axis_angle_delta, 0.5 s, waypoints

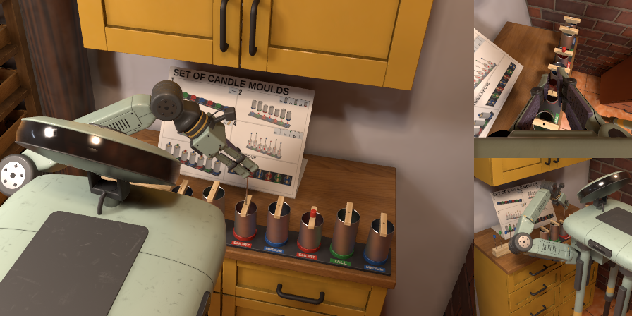R 530 -154 227, 17 -70 -70, -97 -25 2, 13. Camera -478 -339 1017, 78 16 -60, 22 -97 3

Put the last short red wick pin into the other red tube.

position: -0.1 0.0 -3.9; gripper: 0.7
